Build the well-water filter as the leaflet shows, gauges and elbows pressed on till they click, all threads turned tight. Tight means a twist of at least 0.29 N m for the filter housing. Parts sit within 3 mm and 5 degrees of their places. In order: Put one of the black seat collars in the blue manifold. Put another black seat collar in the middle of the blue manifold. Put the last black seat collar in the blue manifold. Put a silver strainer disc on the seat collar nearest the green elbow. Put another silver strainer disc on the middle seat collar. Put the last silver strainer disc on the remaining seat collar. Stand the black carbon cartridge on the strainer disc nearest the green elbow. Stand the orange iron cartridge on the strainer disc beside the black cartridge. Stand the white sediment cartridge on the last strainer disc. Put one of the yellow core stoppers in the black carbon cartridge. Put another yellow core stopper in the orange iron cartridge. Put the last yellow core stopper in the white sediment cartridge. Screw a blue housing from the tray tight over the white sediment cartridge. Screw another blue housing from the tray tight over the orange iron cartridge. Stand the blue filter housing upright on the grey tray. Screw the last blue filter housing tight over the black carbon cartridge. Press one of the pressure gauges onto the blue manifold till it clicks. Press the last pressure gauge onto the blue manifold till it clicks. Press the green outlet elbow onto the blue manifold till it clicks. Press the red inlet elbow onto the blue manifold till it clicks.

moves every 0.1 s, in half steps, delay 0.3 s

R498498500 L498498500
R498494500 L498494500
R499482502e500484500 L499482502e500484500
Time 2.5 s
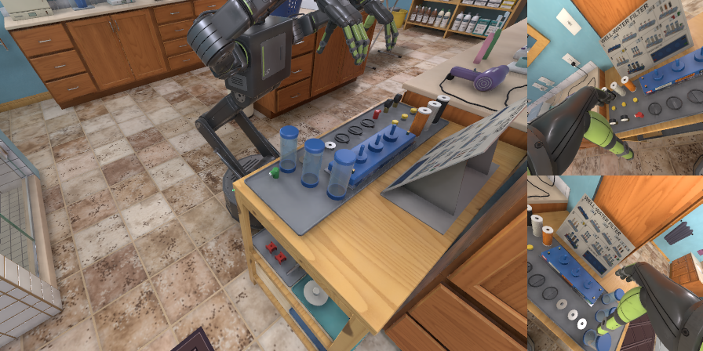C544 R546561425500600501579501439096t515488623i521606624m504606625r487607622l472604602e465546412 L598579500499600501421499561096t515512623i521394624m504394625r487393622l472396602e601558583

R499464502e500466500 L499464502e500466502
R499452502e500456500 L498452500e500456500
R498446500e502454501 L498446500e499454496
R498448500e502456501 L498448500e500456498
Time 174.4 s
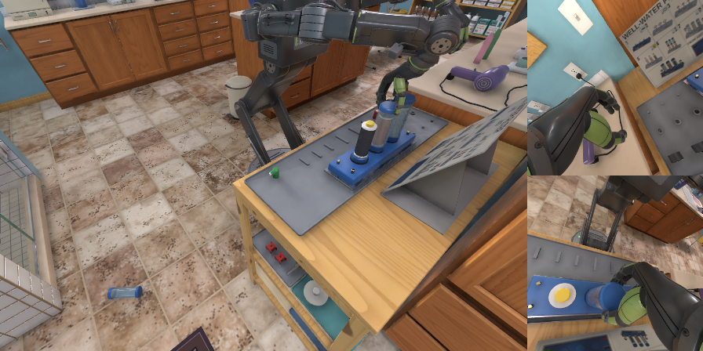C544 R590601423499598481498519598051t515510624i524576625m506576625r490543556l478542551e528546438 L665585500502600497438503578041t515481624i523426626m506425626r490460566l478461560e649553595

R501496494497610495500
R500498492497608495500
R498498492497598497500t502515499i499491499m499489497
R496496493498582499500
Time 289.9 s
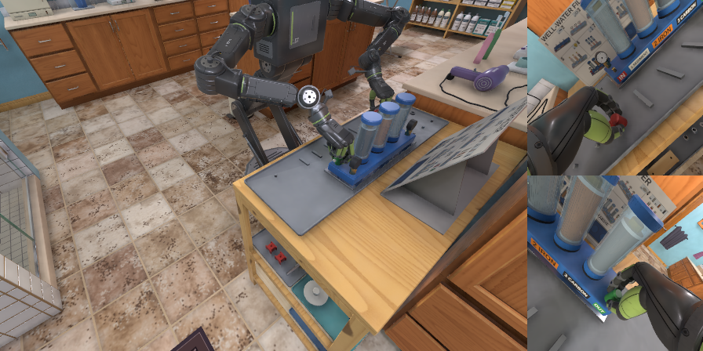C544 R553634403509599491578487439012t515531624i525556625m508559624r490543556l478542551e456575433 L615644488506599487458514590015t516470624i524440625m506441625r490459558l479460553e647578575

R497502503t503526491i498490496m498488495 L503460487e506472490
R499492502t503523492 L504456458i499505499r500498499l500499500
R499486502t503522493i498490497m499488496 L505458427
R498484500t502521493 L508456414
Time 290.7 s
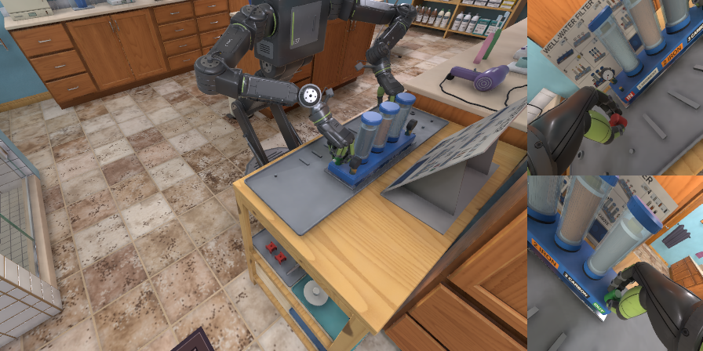C544 R553633404508599492579489440013t515531624i524559626m506560626r490543556l478542551e456574433 L617632471506599488458514590015t515470624i524440625m506441625r490457556l478458551e646571560

L503492460t501483494i499507497m500509496
L502496483t501485496i499506498m500508497
Rm499489495 Lt500488496i499505498m500507497
L501498504t500488497
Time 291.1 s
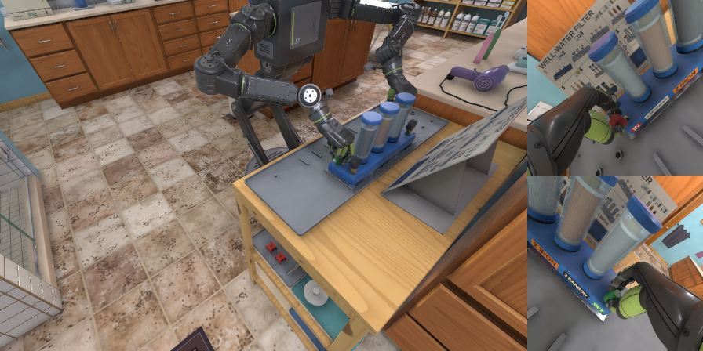C544 R553633403508599492579489440013t515531625i524559626m506560626r490543556l478542551e456574434 L618628454506599488458514590014t515469624i524440625m506441625r490457556l478458551e643569548

Lm499507497
hold
hold
hold
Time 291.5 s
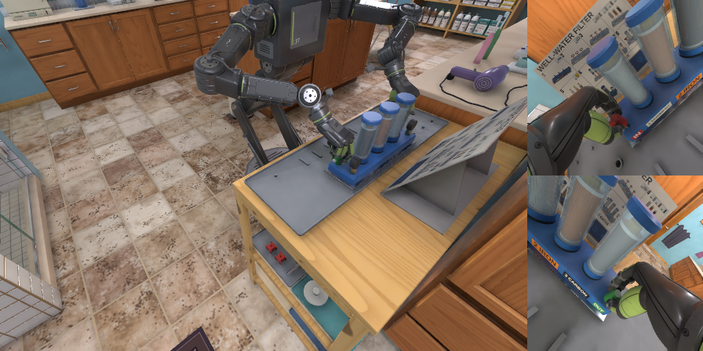C544 R553633404508599492579489440013t515532624i524559626m506560626r490543556l478542551e456574434 L618627453506599487458514590015t515470624i524440625m507441625r490457556l478458551e643569548

hold
hold
L499498504
Rt501518494m500488494
L499496504
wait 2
R499488502500502498500t500513496i498492497m500491496 L500500500506504501500
Rt500505499i499497499m500497499 L501504498511508501500
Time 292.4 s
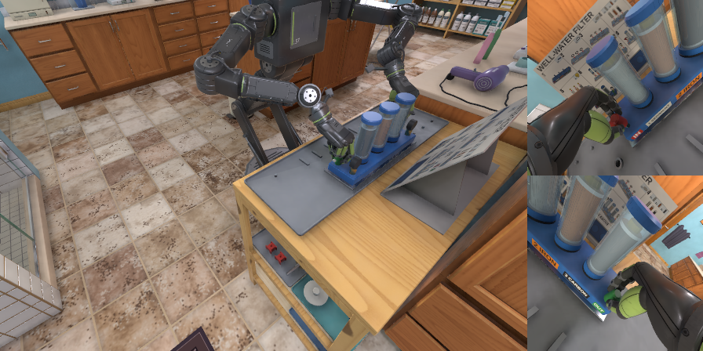C544 R553633403508599492579489440013t515532624i524559626m506561626r490543556l478542551e456574434 L618628454506599487458514590015t515470624i524440625m506442625r490457556l478458551e643569548

R499488502500502500500t500499500i500501500m500501500 L501506498509506502500
R499488502t500497500i500503500m500503500 L500508502
R499488502t500495500i500504500m500504500 L499512502
R497488503t500493500i500508500m500507499r500498503l500498504 L500516502
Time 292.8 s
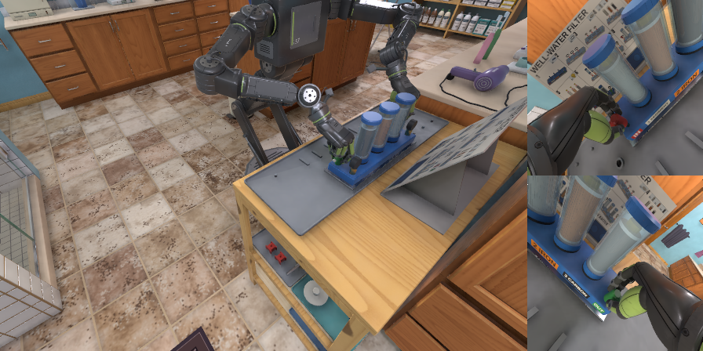C544 R553633403508599492578489439015t515531625i524561626m506562627r490543556l478542551e456574434 L619629453505600493461508592015t515470624i524440625m506442625r490457556l478458551e643568546

R497470503t500496500i499507499m500505499r500498506l500499503 L500510502t500487496i499504499
R493452504500502500500i499504499m500502499r500498506l501498506
R463442509500506502500t500501500i500501500r500500502
R431440513503510503500i500499500r500500502l500500503
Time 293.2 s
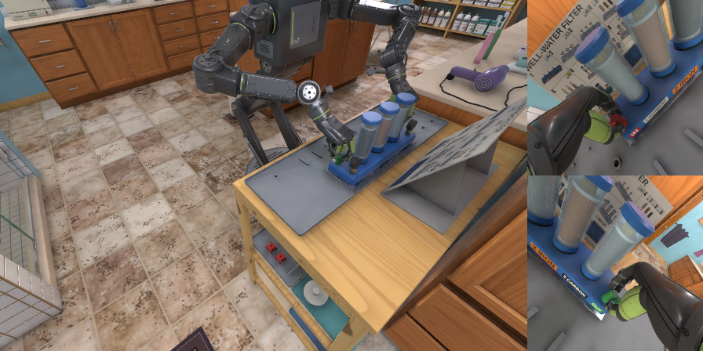C544 R552629404508599492578488438029t515524625i524568626m506569626r490541559l478540554e455573434 L619632453505600493462508592015t515470624i523440625m506442625r490457556l478458551e642570546

R413440515505514503500r500499503l500500502
R407444517505514503500
R407446517505514503500r500500502 L500498502
R409446516505514503500l500500501
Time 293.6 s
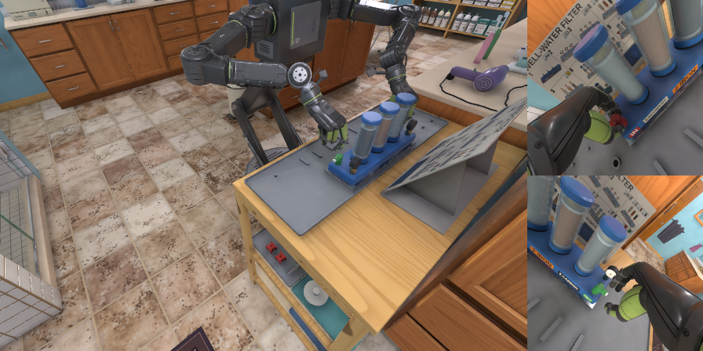C544 R539616406506600493573490433028t515525625i524569625m506569625r490540563l478539558e443566438 L618632453505600493462508592015t515470624i523439625m506441625r490457556l478458551e642570546

R411448516505514503500r500500501
R417450514507514502500
R434460510505510503500
R457474509503506503500
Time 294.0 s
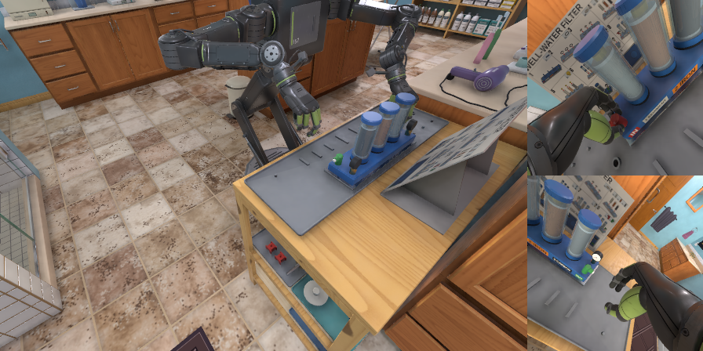C544 R517604409504600496565494424028t515525625i523568625m506569625r490540566l478539559e428560450 L618632453505600493461508592015t515470624i523439625m506441625r490457556l478458551e642570546

R479486505
hold
hold
hold
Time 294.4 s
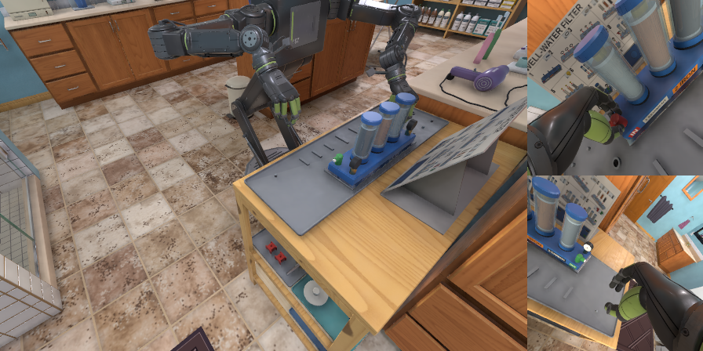C544 R508599411502600497562497421028t515525625i523568625m506569625r490540566l478539560e422557458 L619632453505600493461508592015t515470624i523439625m506441625r490457556l478458551e642570546

hold
L501500504t500481494i499508498m500510496
L500504502t501477492i499510497m500512494
Lt501476492m499513494
hold
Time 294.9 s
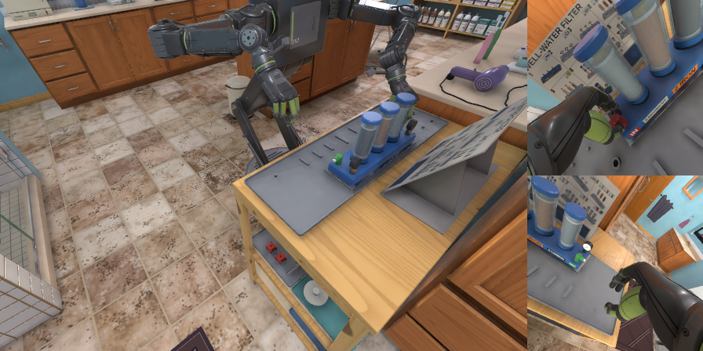C544 R509599410502600497562497421028t515525625i523568625m506569625r490540566l478539560e422557458 L619632453505600493462508592014t515469624i524440625m506441625r490457556l478458551e642570546

Li498510497
hold
hold
L501498504500498500500
